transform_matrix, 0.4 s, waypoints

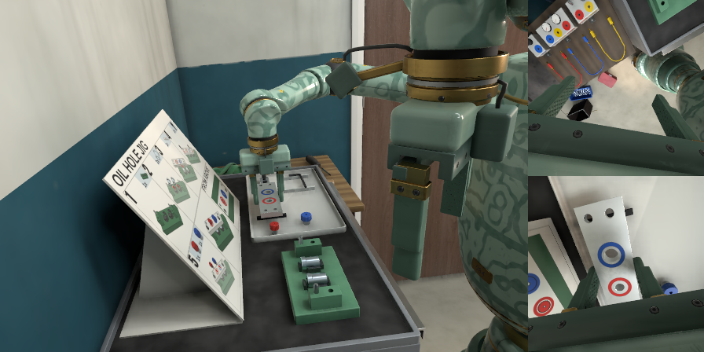R 538 -235 1006, 0 -1 -100, -100 0 0, 48. L 418 271 1204, 1 0 -100, -71 -70 0, 110. Base. Camera 577 546 1388, -4 -92 -39, -99 8 -9
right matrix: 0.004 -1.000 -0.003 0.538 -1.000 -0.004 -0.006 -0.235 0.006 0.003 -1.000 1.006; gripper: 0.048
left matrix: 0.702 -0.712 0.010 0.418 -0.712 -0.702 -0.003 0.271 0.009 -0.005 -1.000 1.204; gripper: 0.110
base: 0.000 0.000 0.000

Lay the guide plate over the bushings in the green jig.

right matrix: 0.006 -1.000 -0.001 0.527 -1.000 -0.006 -0.004 -0.082 0.004 0.001 -1.000 1.049; gripper: 0.037
left matrix: 0.702 -0.712 0.010 0.418 -0.712 -0.702 -0.004 0.272 0.009 -0.004 -1.000 1.204
